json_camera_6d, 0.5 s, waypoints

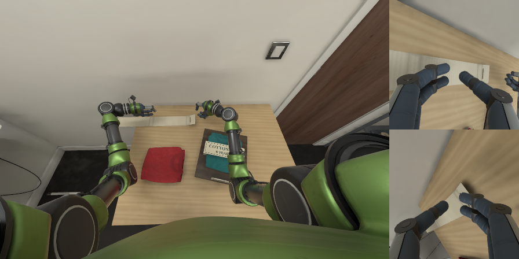R 27 -115 848, -49 4 87, 58 76 29, 17, tips 0 -18 146, 12 16 147, -12 16 147. L -266 -113 839, 52 1 85, 81 -32 -49, 15, tips 0 16 146, 12 -15 146, -12 -15 146. Base. Camera 766, 0 -52 -85
{"right": {"position": [0.027, -0.115, 0.848], "rotation": [0.651, -0.650, 0.392, 0.583, 0.759, 0.290], "gripper": 0.017, "thumb": [0.000, -0.018, 0.146], "index": [0.012, 0.016, 0.147], "middle": [-0.012, 0.016, 0.147]}, "left": {"position": [-0.266, -0.113, 0.839], "rotation": [-0.264, -0.948, 0.178, 0.810, -0.318, -0.492], "gripper": 0.015, "thumb": [0.000, 0.016, 0.146], "index": [0.012, -0.015, 0.146], "middle": [-0.012, -0.015, 0.146]}, "base": [0.000, 0.000, 0.000]}

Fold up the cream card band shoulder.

{"right": {"position": [0.020, -0.081, 0.909], "rotation": [0.651, -0.650, 0.392, 0.583, 0.759, 0.292], "gripper": 0.017, "thumb": [0.000, -0.018, 0.146], "index": [0.012, 0.016, 0.147], "middle": [-0.012, 0.016, 0.147]}, "left": {"position": [-0.267, -0.075, 0.906], "rotation": [-0.272, -0.946, 0.177, 0.810, -0.325, -0.489], "gripper": 0.014, "thumb": [0.000, 0.016, 0.145], "index": [0.012, -0.015, 0.146], "middle": [-0.012, -0.015, 0.146]}, "base": [0.000, 0.000, 0.000]}
